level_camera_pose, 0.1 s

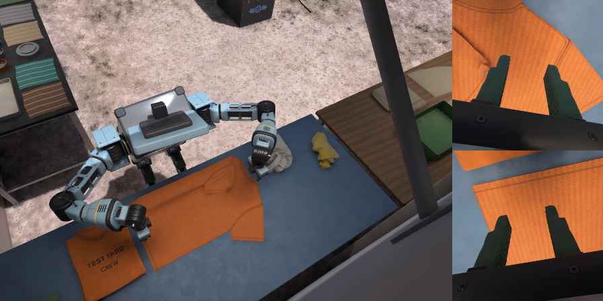R -290 1339 437, -4 100 -2, -52 0 86, 40. L 233 1340 754, 5 100 2, 53 -1 -85, 40. Base. Camera 2323, 5 83 56, 100 -6 0
R428835359496600498448500586040 L558835438505600502553499415040 B500500500

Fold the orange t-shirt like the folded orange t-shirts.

R429837356497600498448500586040 L558837431504600502553499415040
